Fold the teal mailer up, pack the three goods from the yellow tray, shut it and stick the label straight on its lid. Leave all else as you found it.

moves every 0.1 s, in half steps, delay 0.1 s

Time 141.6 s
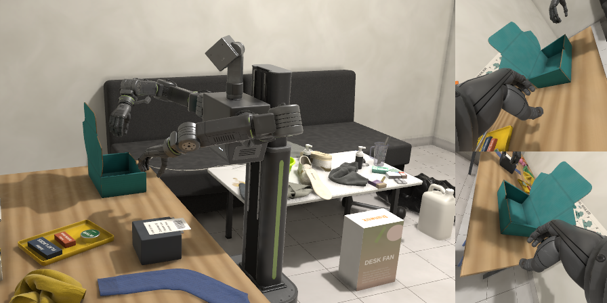C517 R398644759496599488473487405036t512515604i518563605m503563606r489564602l477566592e430620855 L445644650472595512586530458035t513485604i517437606m503437605r489436602l477434591e549596633

R502490566493536499500 L567506461508466515500
R502494540497522500500 L544504475
hold
L507502493500496500500
L503500497
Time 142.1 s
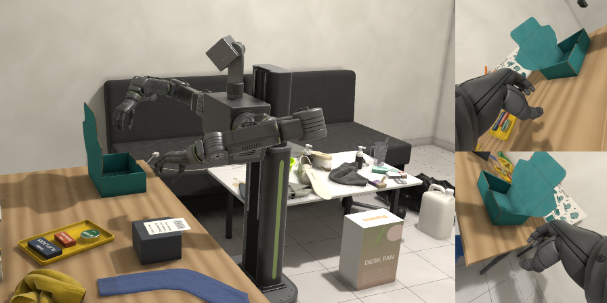C517 R397643771493599484452483414036t512515604i518563605m503563606r489564602l477566592e442621863 L456645643460591511589541478035t513485604i517437606m503437605r489436602l477434591e565598640

hold
hold
B502508494
B505522484
B510537472
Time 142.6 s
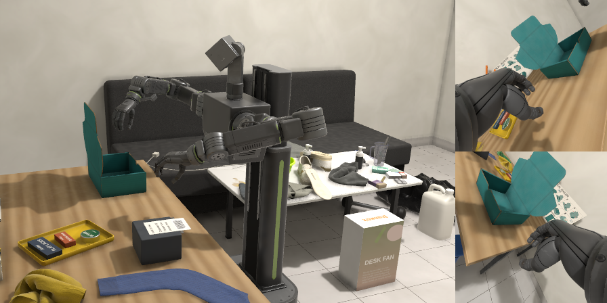C517 R398643771493598484451483415036t512515604i518563605m503563606r489564602l477566592e445621861 L455645642461591510589541477035t513485604i517437606m503437605r489436602l477434591e564598636

B513548464
R502498491 B515553460
B514551461
B512543466
B508531476
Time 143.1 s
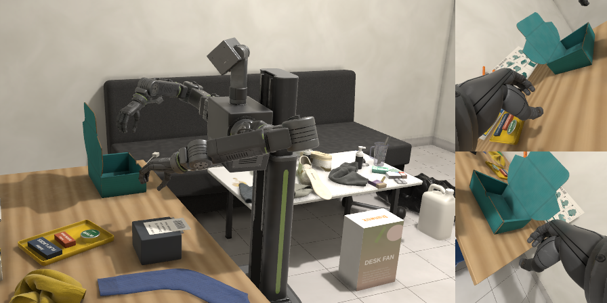C517 R404642761491599486441483421036t512515604i518563605m503563606r489564602l477566592e460621847 L446646625462591515585541467035t513485604i517437606m503437605r489436602l477434591e553598610

B504515488
hold
hold
hold
hold
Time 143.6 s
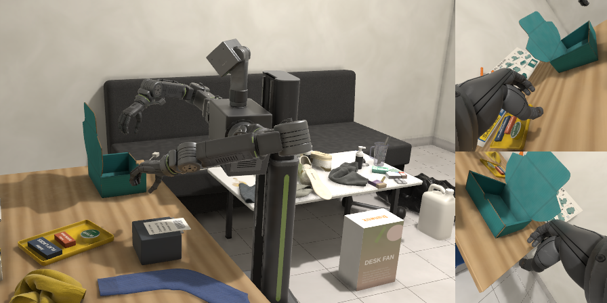C517 R406643759490599486437483424036t512515604i518563605m503563606r489564602l477566592e466621841 L442645622463591517584541463035t513485604i517437606m503437605r489436602l477434591e548598600

hold
hold
hold
hold
L496494496500498503500
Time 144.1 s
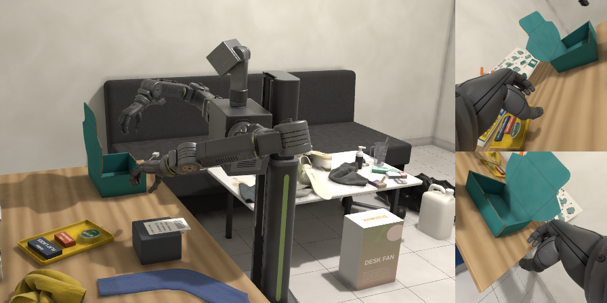C517 R406643758490599486437483424036t512515604i518563605m503563606r489564602l477566592e466621841 L442645621463591517584541463035t513485604i517437606m503437605r489436602l477434591e548598600

L478482477504492514500
L450462444509480529500
L419440402511466548500e480564474
L395420354514448562500e467582468
L382414305518430570500e449602464
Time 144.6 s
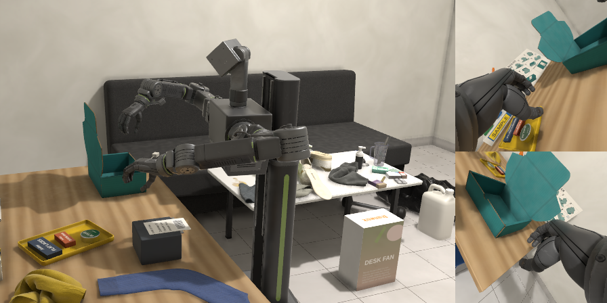C517 R406643758490599486437483424036t512515604i518563605m503563606r489564602l477566592e466621841 L433639612447583516579556475035t513485604i517437606m503437605r489436602l477434591e546606597

L379422261522412568500
L383452233525396555500
L387496228530386532500
L390546255536386505500
L390590309544396475500
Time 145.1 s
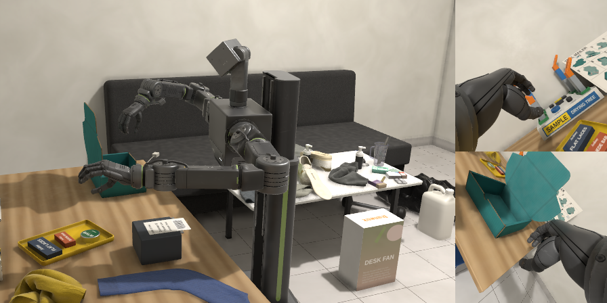C517 R406643758490599486437483424036t512515604i518563605m503563606r489564602l477566592e466621841 L409627563419556483551582527035t513485604i517437606m504437605r489436602l477434591e525628591

L391616382548412449500
L393620460550436429500
L401600532551460420500e299474561
L414570586548484417500e318454573
L431534618544500421500e341438580
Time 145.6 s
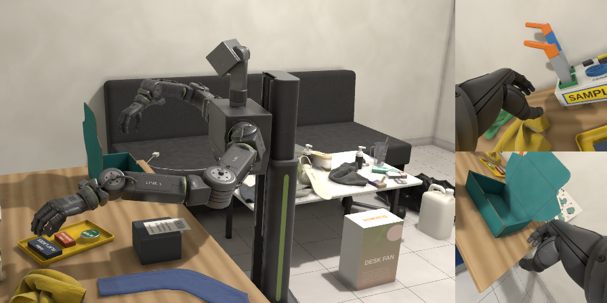C517 R406643758490599486437483424036t512515604i518563605m503563606r489564602l477566592e466621841 L389650545458587474549546574035t513485604i517437606m504437605r489436602l477434591e487631599

Re497500500 L448504629538512432500e370434582
L465486619533516446500e395436575
L481478596525516461500e425446559
L491480564517512475500
L498486536
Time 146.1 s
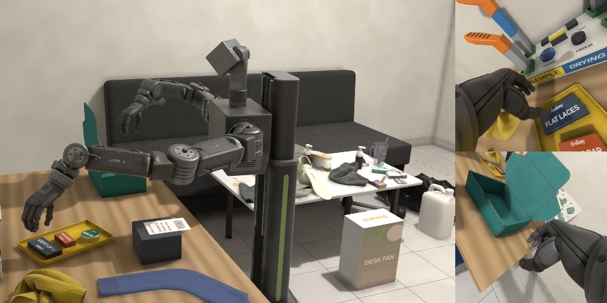C517 R406643758490599486437483424036t512515604i518563605m503563606r489564602l477566592e466621841 L381652566494600496564507576035t513485604i517437606m504437605r489436602l477434591e470622610

hold
hold
hold
hold
Lt500506500i500494500m500494500r500494500l500496500
hold
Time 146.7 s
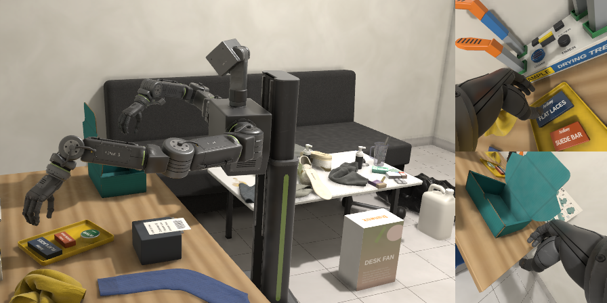C517 R406643758490599486437483424036t512515604i518563605m503563606r489564602l477566592e466621841 L381650571500600500567500575036t513485604i517437606m504436605r489436602l477434591e467619612

hold
Ll500497500
hold
L503500500
L504518501
L504544504499498499500
L503568506
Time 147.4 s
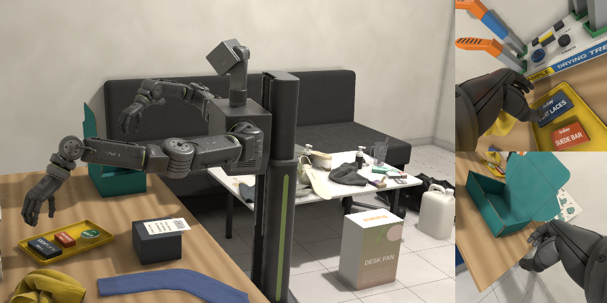C517 R406643758490599486437483424036t512515604i518563605m503563606r489564602l477566592e466621841 L381651571500600500567500575047t513490604i517431606m503431605r489430602l477428592e467621612

L503580506
L503578506500498500500
L504568504
L506556503
L504548501
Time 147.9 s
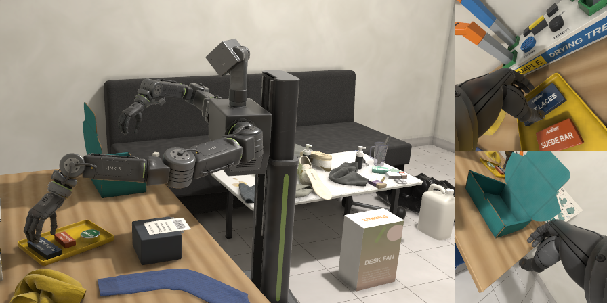C517 R406643758490599486437483424036t512515604i518563605m503563606r489564602l477566592e466621841 L381666571500600500566500576047t513490604i517431606m503431605r489430602l477428592e469628611

L503534503
L501520501
L501508501
hold
hold
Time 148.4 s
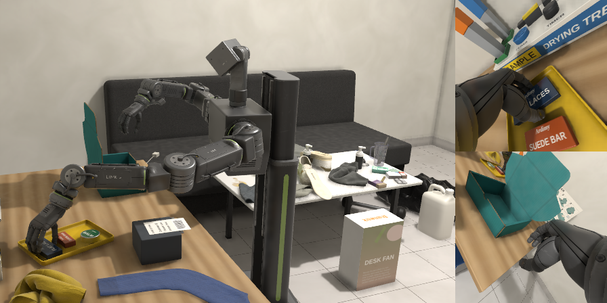C517 R406643758490599486437483424036t512515604i518563605m503563606r489564602l477566592e466621841 L381671571500600500566500576047t513490604i517431606m503431605r489430602l477428592e469630611

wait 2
Lt500496500i500503500m500503500r500503500l500504500
Lt500494500i500505500m500505500r500505500l500506500
Lm500505500r500505500
Lt500499500i500501500m500500499r500506500l500505500
Lt500494499i500502499m500500499r500501500
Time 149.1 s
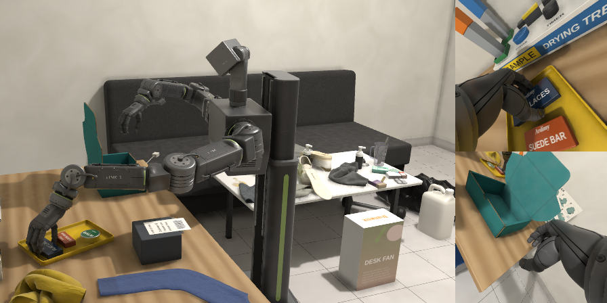C517 R406643758490599486437483424036t512515604i518563605m503563606r489564602l477566592e466621841 L381672571500600500566500576042t513489605i517434606m503434605r489434602l477435592e469630611

Lt500488498i500505499m500501499r500501500
Lt500486498i500506499m500503500
hold
L503492500i500507500m500504500l500501500
L503472500r501502499
L503444500i500507499
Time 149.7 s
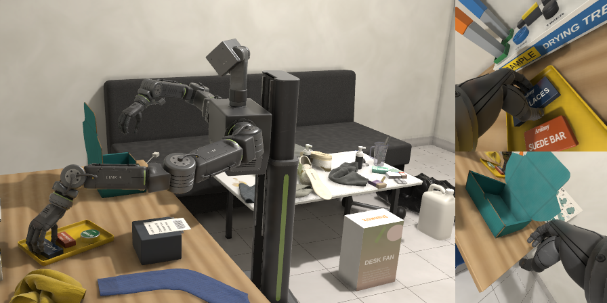C517 R406643758490599486437483424036t512515604i518563605m503563606r489564602l477566592e466621841 L381671571500600500566500576040t513487604i517434605m503434605r489434603l477437592e469630611

L501408501
L501390501
L503412503
hold
hold
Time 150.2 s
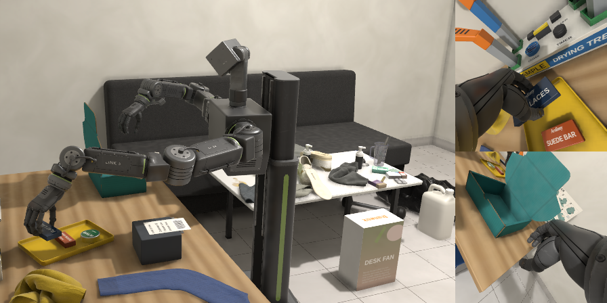C517 R406643758490599486437483424036t512515604i518563605m503563606r489564602l477566592e466621841 L381656572500600500566500576040t513487604i517434605m503434605r490434602l477437592e468623611

hold
hold
L507496504500502500500
L527494521500516500500e542506462
L552492544500532500500
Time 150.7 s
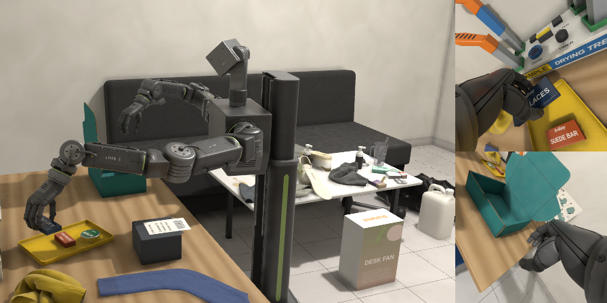C517 R406643758490599486437483424036t512515604i518563605m503563606r489564602l477566592e466621841 L381654572500600500566500575040t513487604i517434605m503434605r490434602l477437592e470623610

L574490561500544500500
L587490573501550499500
L592490577501554499500
L590488579501554499500
L589488578501556499500
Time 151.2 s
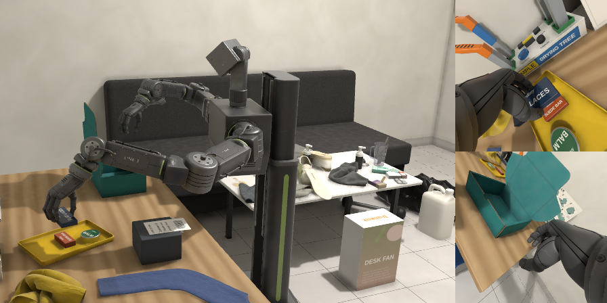C517 R406643758490599486437483424036t512515604i518563605m503563606r489564602l477566592e466621841 L395652584500600499585501553040t513487604i517434605m503434605r490434602l477437592e491626597

L590488576501556499500
L590488576503556500500
L590488576501554499500
L589488578501554499500
L587488576501556499500
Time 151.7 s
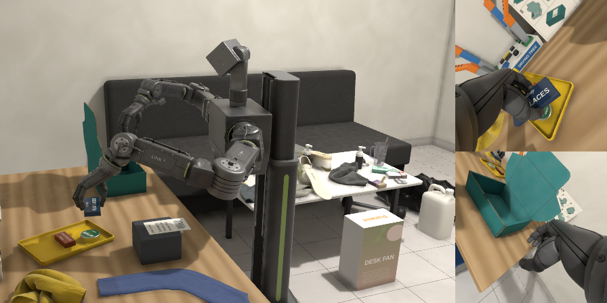C517 R406643758490599486437483424036t512515604i518563605m503563606r489564602l477566592e466621841 L410650597499600499597501522040t513487604i517434605m503434605r490434602l477437592e505626592

L587488576501556499500
L587488576501556499500
L585488579501554499500
L576488583503554497500
L552490595503554497500
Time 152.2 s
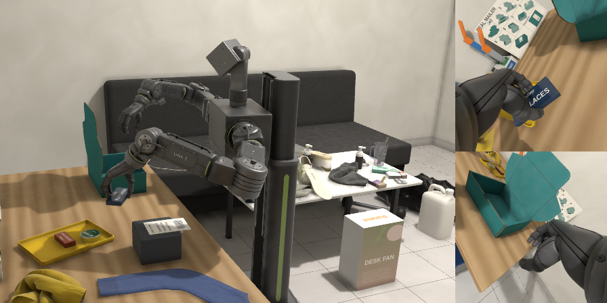C517 R406643758490599486437483424036t512515604i518563605m503563606r489564602l477566592e466621841 L428648614499600498598500482040t513487604i517434605m503434605r490434602l477437592e521624591

Re500500497 L524494608501556499500e479496500
L496496623503556500500m500504499r499501500
L478498631503556500500
L470498637503554500500
L466498639500554500500
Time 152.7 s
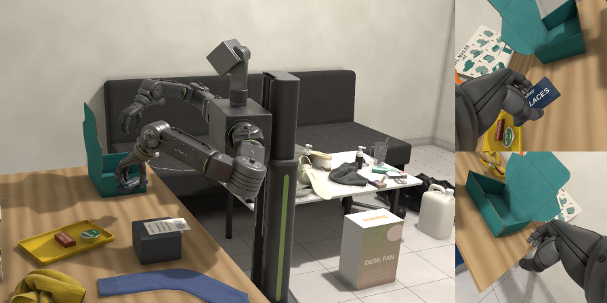C517 R406643758490599486437483424036t512515604i518563605m503563606r489564602l477566592e466621841 L430647636500600499585500448040t513487604i517434605m503434605r489434602l477437592e511625591

L464498638500554500500
L464498638500554500500e379500536
Re500498500 L464498638501554501500e379490544
L464498638501552501500e381488554
L460502637501546501500e377492567
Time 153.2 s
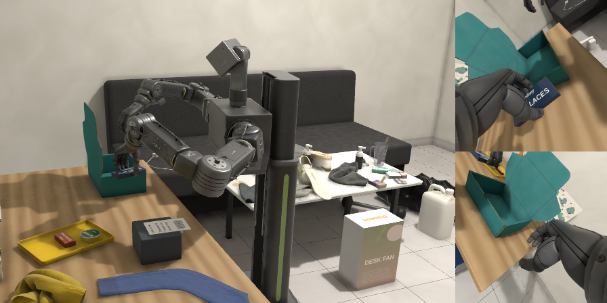C517 R406643758490599486437483424036t512515604i518563605m503563606r489564602l477566592e466621841 L424647660500600499564499423040t513487604i517434605m503434605r489434602l477437592e491625596

Re499502499 L456504635501538501500
L447508633501524501500t499488499
L441510630
L436514628
L436518625
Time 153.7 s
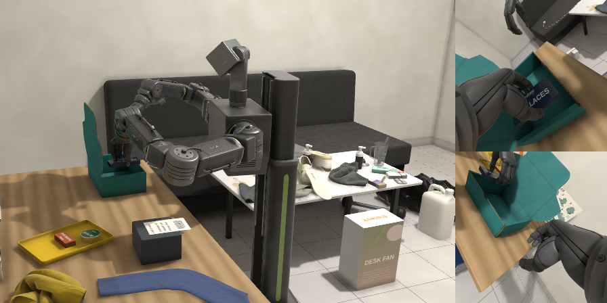C517 R406643758490599486437483424036t512515604i518563605m503563606r489564602l477566592e466621841 L414648686500600500543500410040t513487605i517435605m503434605r489434602l477437592e469624611

L441528613
L450544595
L467566567
L478582542
L488584522
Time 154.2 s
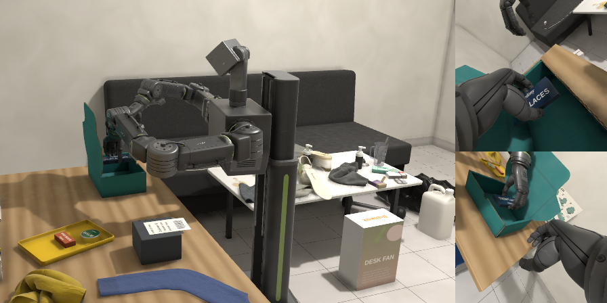C517 R406643758490599486437483424036t512515604i518563605m503563606r489564602l477566592e466621841 L403655708500600499542499409040t512487605i517435605m503434605r489434602l477437592e454626628

L496576510
L500562503
L500550500
L501534499500500500500
hold
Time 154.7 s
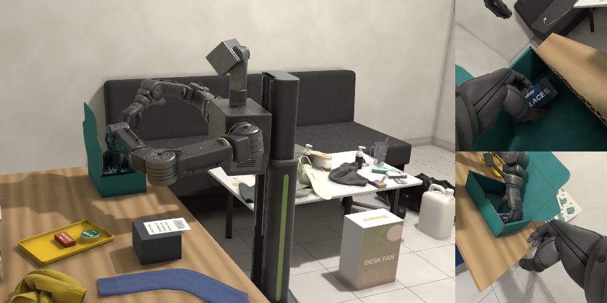C517 R406643758490599486437483424036t512515604i518563605m503563606r489564602l477566592e466621841 L401669711500600500543500410040t512487605i517435605m503434605r489434602l477437592e454634630

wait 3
Lt500490499i500504500m500503499
Lt500497500i500501500m500501500r500501500
Lt500501500i500499500m500499500r500499500l500499500
Lt500501500i500499500m500499500r500498500l500498500
Lt500502500i500498500m500498500r500497500l500497500
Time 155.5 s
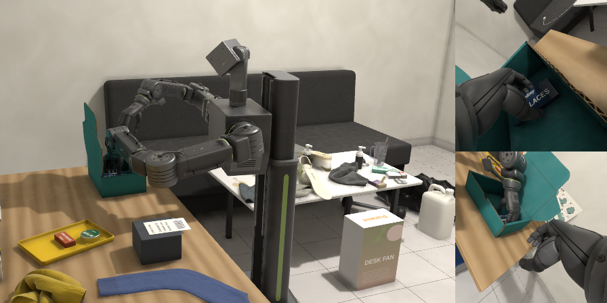C517 R406643758490599486437483424036t512515604i518563605m503563606r489564602l477566592e466621841 L401672711500600500543500410043t513489605i517433605m503433605r489433602l477437592e454635631

Lt500502500i500498500m500497500r500497500l500497500
Lt500505500i500496500m500495500r500496500l500494500
Lt500504500m500497500l500494500
Lt500502500
Lr501499500
L503496500l500498500
L501480499
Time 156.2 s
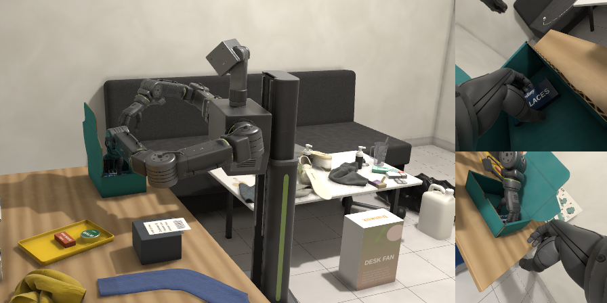C517 R406643758490599486437483424036t512515604i518563605m503563606r489564602l477566592e466621841 L401672711500600500543500410052t512493605i517429605m503429605r489428602l477429592e454635631

L503458497l500498500
L504434496
L507418490
L513408480
L521408465
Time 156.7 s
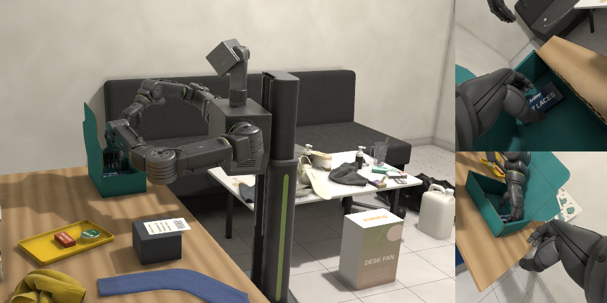C517 R406643758490599486437483424036t512515604i518563605m503563606r489564602l477566592e466621841 L401662710500600500543500410052t512493605i517429605m503429605r490428602l477426592e454630630

L535424440
L548446414
L558466394e568472407
L565476383e583474402
L567482378500498500500
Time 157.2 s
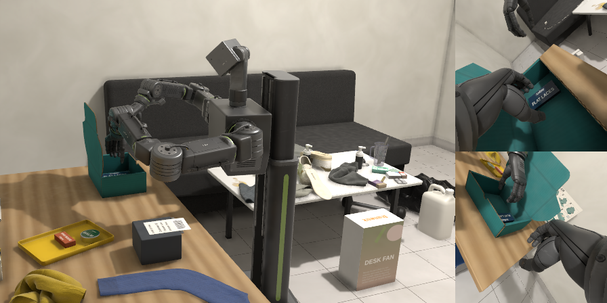C517 R406643758490599486437483424036t512515604i518563605m503563606r489564602l477566592e466621841 L407650698499600500543500410052t512493605i517429605m503429605r490428602l477426592e460626620

L567484375499496499500
L560490371499486499500
L551492369500476497500
L546498366500464497500
L543500363500460497500e619496440
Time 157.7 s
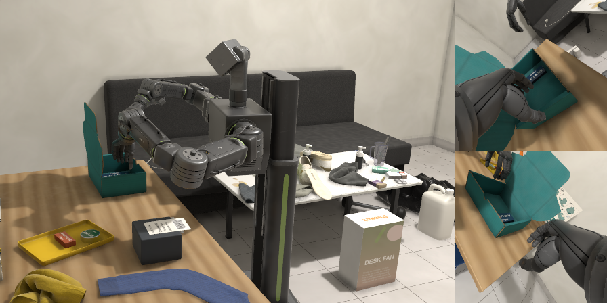C517 R406643758490599486437483424036t512515604i518563605m503563606r489564602l477566592e466621841 L419647674499600500548500412052t512493605i517429605m503429605r490428602l477426592e479624603

L540500363499456499500
L540500363500456500500
L538500365500456500500
L538500365500456500500
L536500365499456499500
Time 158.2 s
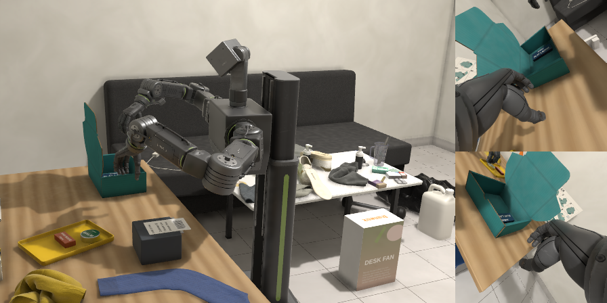C517 R406643758490599486437483424036t512515604i518563605m503563606r489564602l477566592e466621841 L427647645499600501573501432052t512493605i517429605m503429605r490428602l477426592e508623592

L529502367499458499500
L505506372499464499500
L478510378499470499500
L453516382499478499500
L435518384497482500500
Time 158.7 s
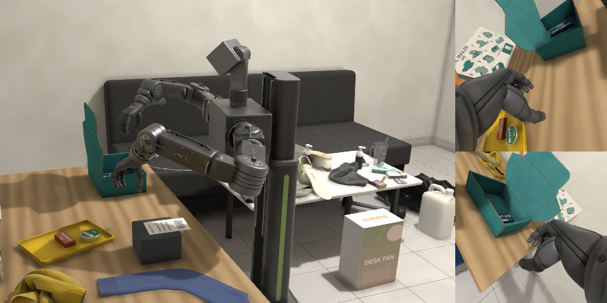C517 R406643758490599486437483424036t512515604i518563605m503563606r489564602l477566592e466621841 L430648622500600500587500451052t512493605i517429605m503429605r490428602l477426592e518623591

L425520389499484501500e445504504
L421522391499484501500e432504506
L419524389499484501500e426504511
L422522395497486500500
L442516424
